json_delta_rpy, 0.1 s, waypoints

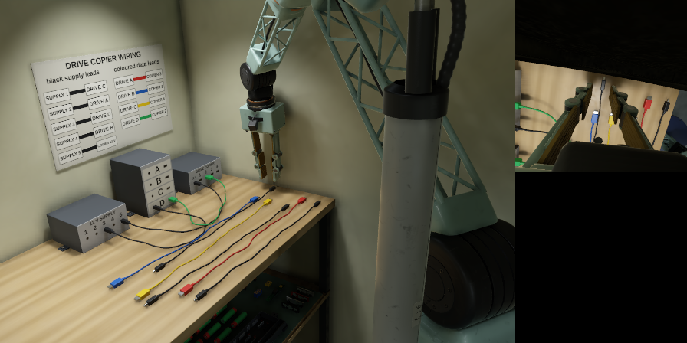R 867 -164 71, 7 -11 -99, -89 -45 -1, 40. Base. Camera -292 537 613, 81 -46 -37, -51 -86 -5

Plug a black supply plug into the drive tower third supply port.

{"arm": {"position": {"x": -1.0, "y": -1.7, "z": -2.0}, "rotation": {"roll": -0.4, "pitch": 0.5, "yaw": -0.3}}, "base": {"forward": 0.0, "left": 0.1, "turn_left": 0.0}}
